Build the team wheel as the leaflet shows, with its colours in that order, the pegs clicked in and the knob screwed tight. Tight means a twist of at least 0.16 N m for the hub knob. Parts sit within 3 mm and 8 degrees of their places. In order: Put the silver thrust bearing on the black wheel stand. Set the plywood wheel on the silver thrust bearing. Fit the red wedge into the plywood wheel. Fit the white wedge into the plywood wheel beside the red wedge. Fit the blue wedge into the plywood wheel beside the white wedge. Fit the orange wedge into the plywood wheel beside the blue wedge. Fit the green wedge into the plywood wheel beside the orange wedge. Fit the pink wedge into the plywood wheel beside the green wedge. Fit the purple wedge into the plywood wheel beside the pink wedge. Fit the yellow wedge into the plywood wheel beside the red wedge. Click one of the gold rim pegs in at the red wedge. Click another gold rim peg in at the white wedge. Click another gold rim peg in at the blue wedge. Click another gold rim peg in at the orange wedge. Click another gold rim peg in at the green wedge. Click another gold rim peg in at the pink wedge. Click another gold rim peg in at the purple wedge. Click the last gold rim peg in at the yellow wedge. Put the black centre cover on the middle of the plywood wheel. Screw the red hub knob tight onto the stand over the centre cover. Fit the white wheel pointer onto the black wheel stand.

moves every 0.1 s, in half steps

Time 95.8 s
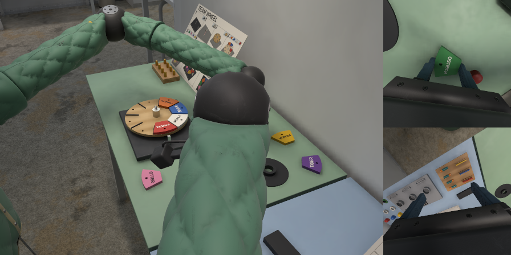C537 R512607330500600500485500599110e477583213 L543675471500600500441500580057e431594524

L499494502500500500490
L497488500500502500490
L496474502498508499490
L490452513498530499500
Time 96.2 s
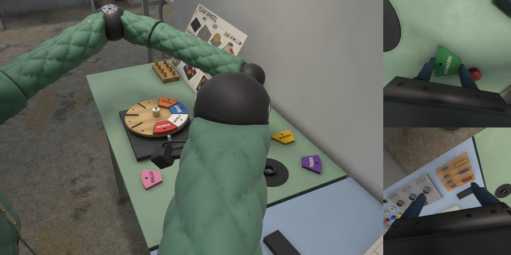C537 R512607330500600500485500599110e477583213 L543672471500600500444500583056e430593524

L481434525500552500500e484486508
L467438540500568500500e471490518
L452452549500576500500e458500529
L440472550500578500500e451512535
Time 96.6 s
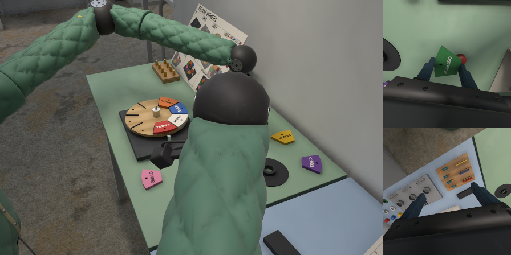C537 R511607330500600500485500599110e477583213 L536661479500600500491500600056e422591530

L434480540500578500500e449512534
L433484535500580500500e447514533
L431486531502582501500e450514530
L431488528502580501500e452514526
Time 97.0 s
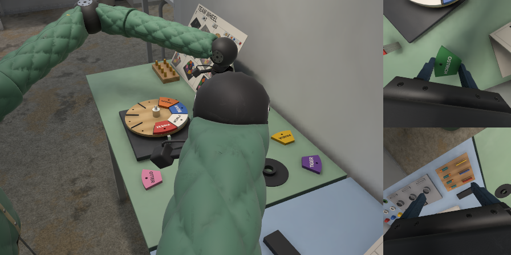C537 R511607330500600500485500599110e477583213 L522658486500600500546500589056e408592538

L432488526500580500500e451514525
L434488528500580500500
L435490526500580500500
L435490523500580503500
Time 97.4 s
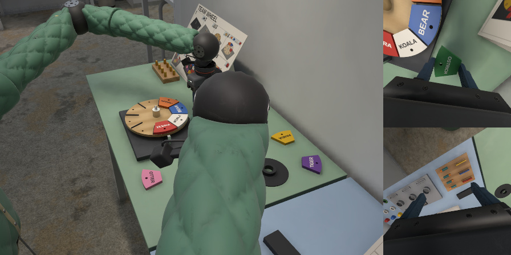C537 R511607330500600500485500599110e477583213 L509657492501600500587499549056e395596544

L433492525500580503500e450516520
L435490523500578500500e449512517
L432490524500580500500e444514518
L430490522500580500500e442516516
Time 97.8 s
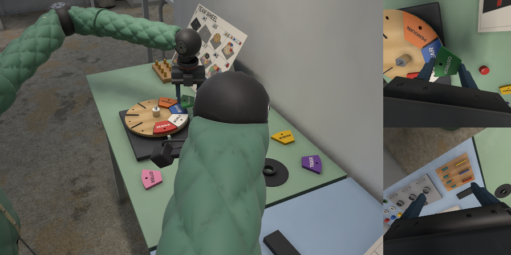C537 R511607330500600500485500599110e478583213 L495655497500600500600500494056e381599549

L432492524500578500500
L428492526500580500500
L426492524500580500500
L422494526502580501500e434522510
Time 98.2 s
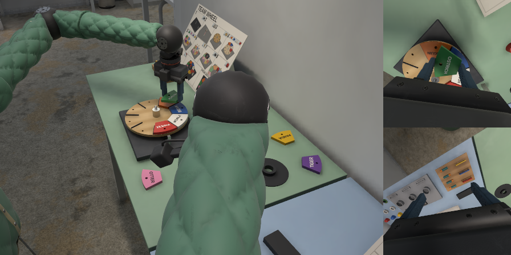C537 R511607330500600500485500599110e478583213 L480654502501600500581499441056e366604552

L421496528502578501500e431520508
L423498525499572502500e430522507
L427500523499564502500
L440506520500544500500
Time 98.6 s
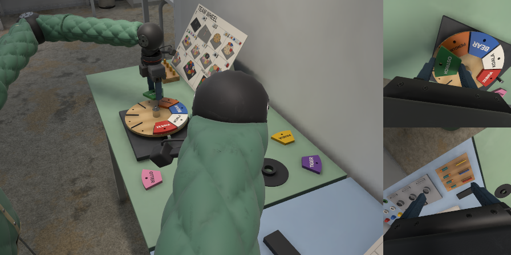C537 R511607331500600500485500599110e478583213 L465655508500600500543500410056e349609553

L453512515500524500500
L472510507502510501500
L489504502
L498500499
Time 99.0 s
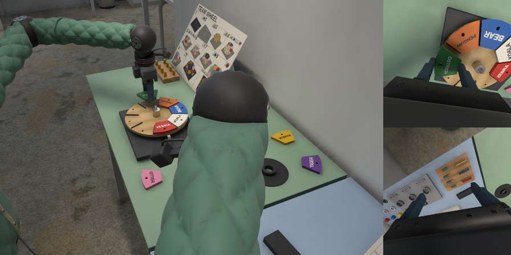C537 R511607330500600500485500599110e478583213 L460657510500600500537500407056e342612553

hold
hold
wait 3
L501496496
hold
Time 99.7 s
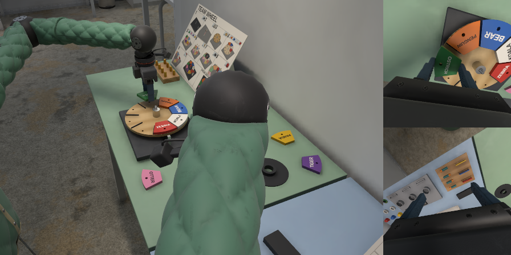C537 R511607331500600500485500599110e478583213 L460657510500600500537500407056e342612553

L499494494
hold
L500496497
L498498499
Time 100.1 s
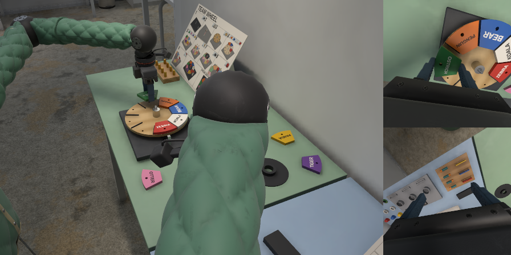C537 R511607331500600500485500599110e478583213 L461657509500600500537500407056e343612553

L498506499
L498516499500498500500
L500522497
L500522497
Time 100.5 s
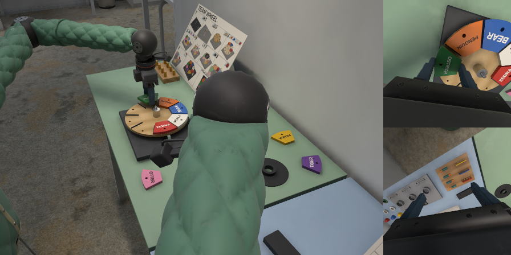C537 R511607331500600500485500599110e478583213 L461661509500600500538500407056e342613553

L500516497
L500512497
L499504494
L500500493
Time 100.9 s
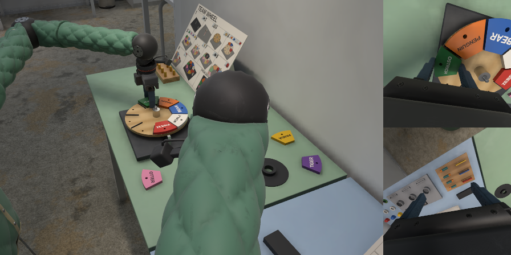C537 R511607331500600500485500599110e478583213 L461664509500600500538500407056e343613554

L500498493
L500498493
hold
hold
L500498497
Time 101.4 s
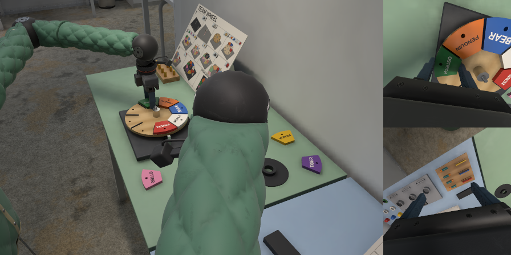C537 R511607331500600500485500599110e478583213 L461664508500600500538500407056e343613554

hold
hold
L498498499500500500513
hold
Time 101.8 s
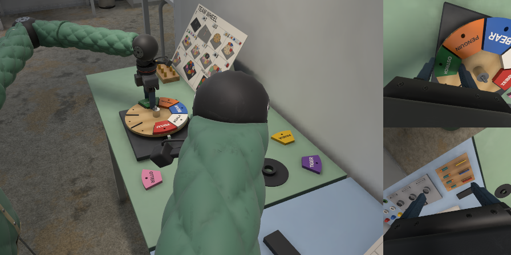C537 R511607331500600500485500599110e478583213 L461664508500600500538500407056e343613554

hold
hold
L500494497
L500486497
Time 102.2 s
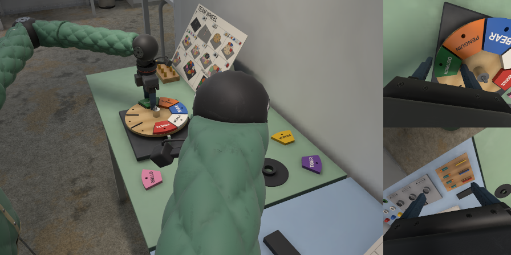C537 R511607331500600500485500599110e478583213 L461664508500600500538500407069e343613554

L499472494
L500446477500488500500
L502422451500474500500e536470499
L508426413500460500500e560458498
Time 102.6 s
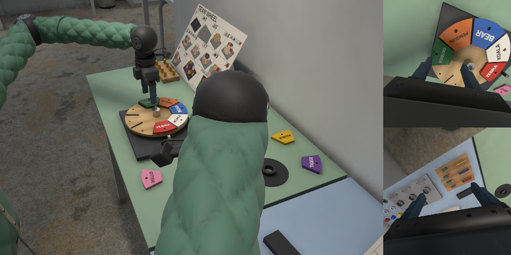C537 R511607331500600500485500599110e478583213 L462653502500600500548500412069e346611553

L511446380500448500500e579452495
L513470361500440500500e598452489
L513482357500436500500e606452485
L513492357500434500500e612452482
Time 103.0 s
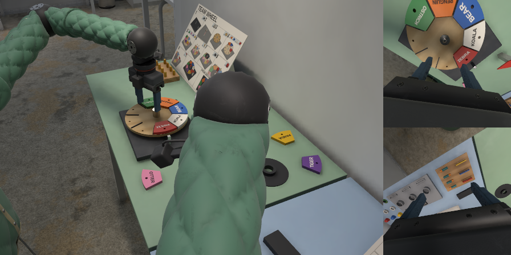C537 R512607330500600500485500599110e478583213 L465648474500600500581500441069e363601552

L512496356498432499500e619450472
L512500358498434499500e625452464
L512506356497432500500e632450455
L512518358497436500500e634452446
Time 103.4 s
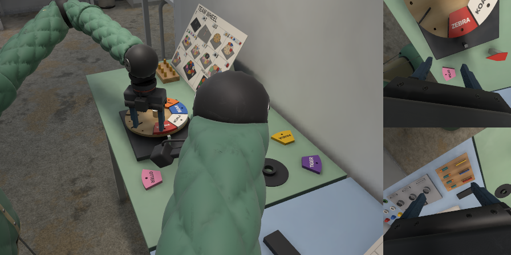C537 R511607330500600500485500599110e478583213 L468649446500600500599500484069e386590545

L513534364498438499500
L512554386500446500500
L508568410497456500500
L503568447497470500500e569514469
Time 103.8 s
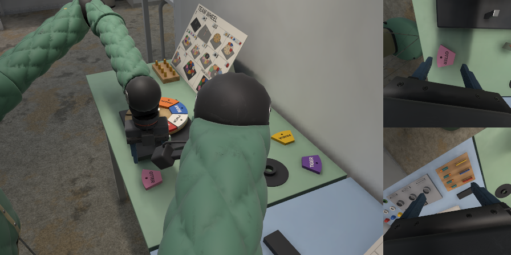C537 R512607330500600500485500599110e478583213 L470660424500600500598500519069e411585535

L498556476498484499500
L498536493
L498520499
hold
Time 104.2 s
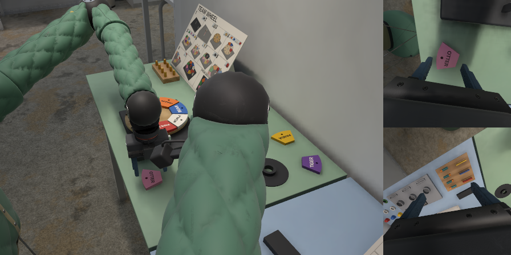C537 R511607330500600500485500599110e478583213 L470667422500600500597500524069e416588533

L500500500
hold
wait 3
L498498503
L496498505
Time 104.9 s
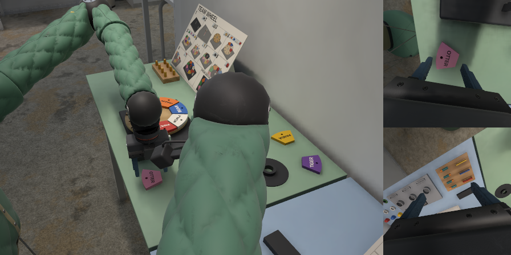C537 R512607330500600500485500599110e478583213 L470667422500600500597500523069e416588533

hold
hold
hold
L498508503
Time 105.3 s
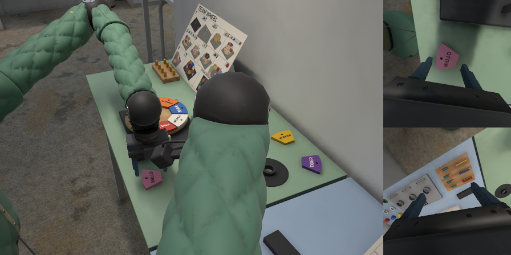C537 R512607330500600500485500599110e478583213 L470668422500600500597500523069e415588533

L496518502
L495528504
L496532502
L498526503
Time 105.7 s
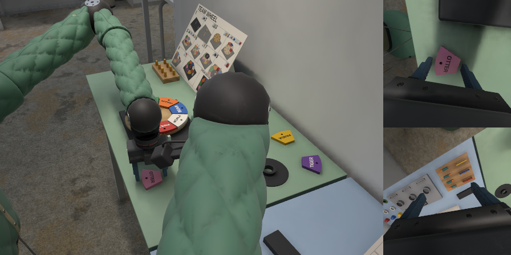C537 R512607330500600500485500599110e478583213 L470674423500600500597500524069e416591533

L497514500
hold
hold
hold
L499498502500500500460
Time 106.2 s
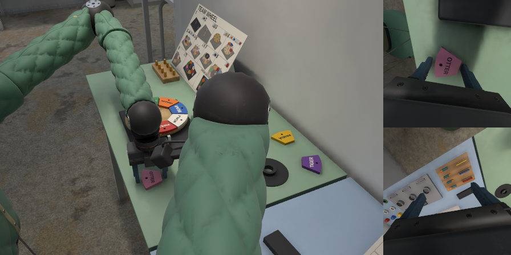C537 R511607330500600500485500599110e478583213 L470675423500600500597500524069e416592533

L499498502500500500460
L497498500500500500460
L497498500500500500460
L497498500500500500490
L499498502500500500490
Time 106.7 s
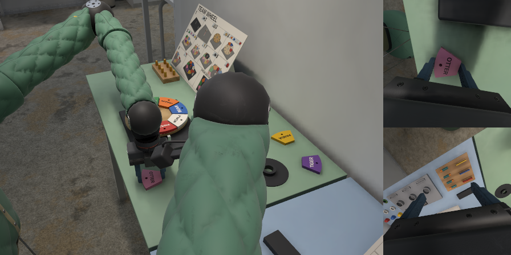C537 R512607330500600500485500599110e478583213 L470675423500600500597500524056e416593533

L499492502500500500490
L497482500
L488464516500506500500e477486510
L470446543500514500500e437482530
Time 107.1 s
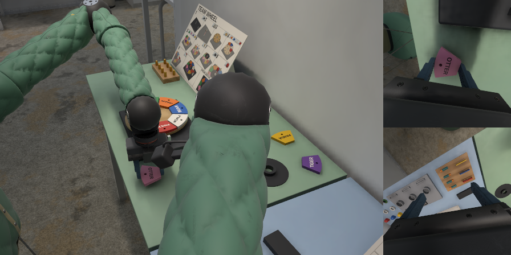C537 R512607330500600500485500599110e478583213 L469670425500600500598500521056e414591534

L449440574498520499500e394498550
L434452596500526500500e368518561
L430464615500530500500e346532561
L436474617502532501500
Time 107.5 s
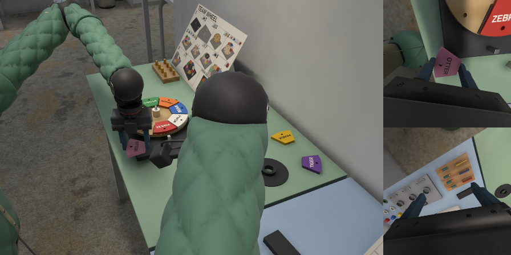C537 R511607330500600500485500599110e478583213 L456661445501600499600499502056e387593546

L447474623502534501500
L462474629502536501500
L475476632502534501500e373550519
L488478634502532501500e393540509
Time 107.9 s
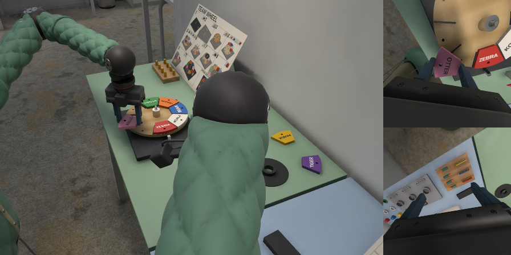C537 R511607330500600500485500599110e478583213 L448657472500600499597500477056e355605553

L497480626503528500500
L501486621502526501500
L502496600502518501500
L504508571503510500500
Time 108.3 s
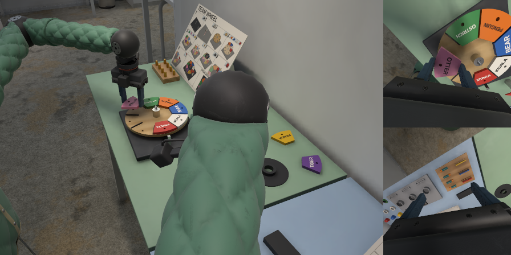C537 R511607331500600500485500599110e478583213 L448655495500600499592500462056e338612553

L501512541503506500500
L501508518
L500504503
L500500497
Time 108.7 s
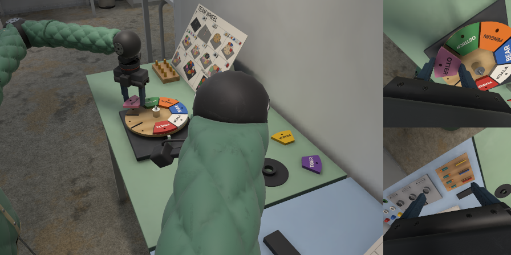C537 R511607331500600500485500599110e478583213 L449658499500600500592500460056e335614553

hold
hold
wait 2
L499496494
hold
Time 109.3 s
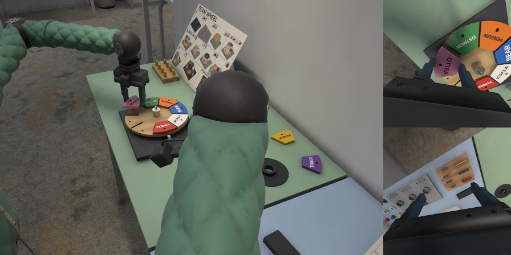C537 R511607331500600500485500599110e478583213 L449657498500600500592500460056e336614553

hold
L500496497
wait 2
L498506499
L498516499
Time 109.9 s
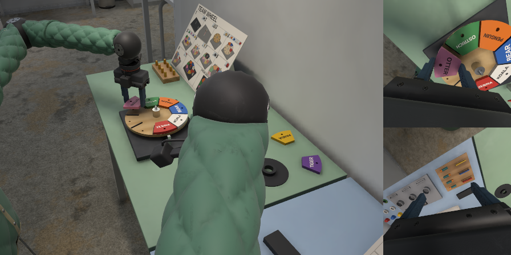C537 R511607331500600500485500599110e478583213 L449659498500600500592500460056e336614553

L498522499
L498522499
L500516497
L500512497
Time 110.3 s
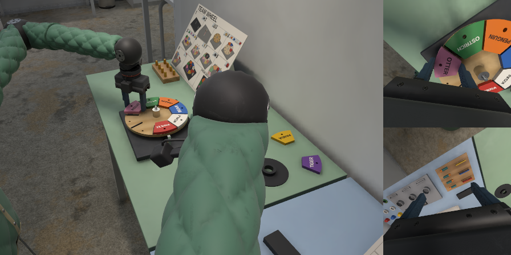C537 R511607331500600500485500599110e478583213 L449663498500600500592500460056e336615553

L502506497
L504502495
L504498495
L502498497
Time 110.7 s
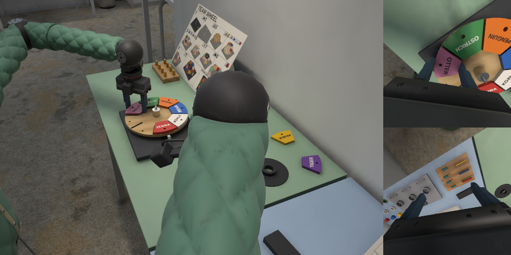C537 R511607331500600500485500599110e478583213 L450664498500600500592500460056e337615553

L501498498
hold
L500498497
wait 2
L498498499500500500513
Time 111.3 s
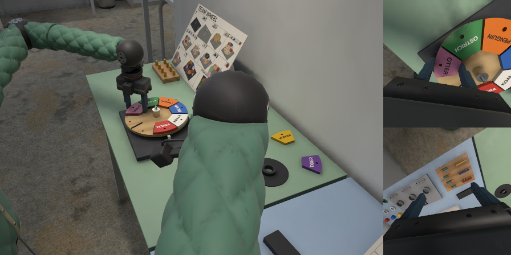C537 R511607331500600500485500599110e478583213 L450664498500600500592500460056e337615553

hold
hold
hold
hold
L498486496
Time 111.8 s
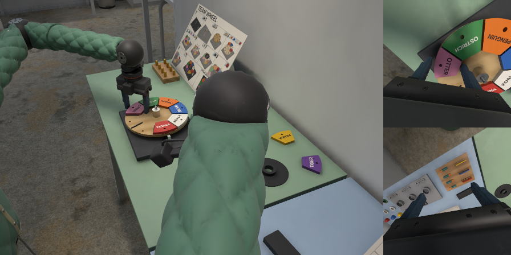C537 R511607331500600500485500599110e478583213 L450665498500600500592500460069e337615553

L501472496
L518444489500484500500e537472501
L544422478497464500500e564454501
L582424462497446500500e607436498
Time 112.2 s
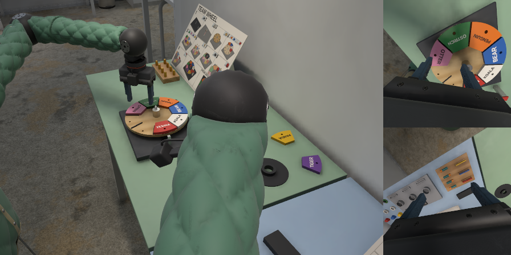C537 R511607330500600500485500599110e478583213 L456653495500600499597500476069e343610553

L609448449497434500500e634434492
L628468441496424499500e649434483
L632482439496420499500e644440476
L630490438494418498500e643450468
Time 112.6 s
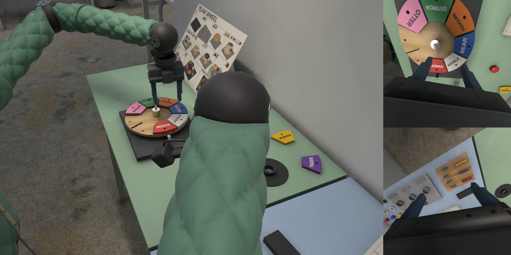C537 R512607331500600500485500599110e478583213 L483647484501600496596501530069e369597550

L626496440495416496500e633458463
L622498445496416495500e628464457
L621496447496416495500e621466454
L617498448496416495500e617472448
